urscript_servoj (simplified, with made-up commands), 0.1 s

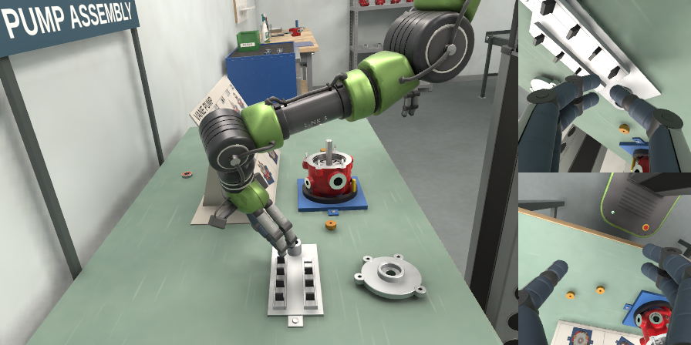R joints -63 -45 130 -34 -107 -59, 161 -194 1000, 0 0 -100, -47 88 0, 82, tips 0 -51 145, 12 49 146, -12 49 146. L joints 24 13 67 25 -89 115, 430 353 905, -47 1 -88, 62 -71 -34, 11, tips 0 15 146, 12 -13 147, -12 -13 147. Torso joints 842. Base. Camera 328 933 1319, 20 -89 -41, -98 -18 -9
right: servoj([-1.0954, -0.7824, 2.2665, -0.5893, -1.8685, -1.0340])
right: rq_move(89)
right: set_thumb([0.000, -0.051, 0.145])
right: set_index([0.012, 0.049, 0.146])
right: set_middle([-0.012, 0.049, 0.146])
left: servoj([0.4124, 0.2230, 1.1611, 0.4390, -1.5508, 2.0089])
left: rq_move(234)
left: set_thumb([0.000, 0.015, 0.146])
left: set_index([0.012, -0.013, 0.147])
left: set_middle([-0.012, -0.013, 0.147])
set_torso([0.842])
set_base([0.000, 0.000, 0.0000])

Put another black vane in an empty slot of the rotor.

right: rq_move(87)
right: set_thumb([0.000, -0.050, 0.145])
left: servoj([0.4101, 0.2415, 1.0842, 0.4387, -1.5008, 1.9798])
left: rq_move(233)
left: set_middle([-0.012, -0.014, 0.147])
set_base([0.000, 0.000, 0.0003])
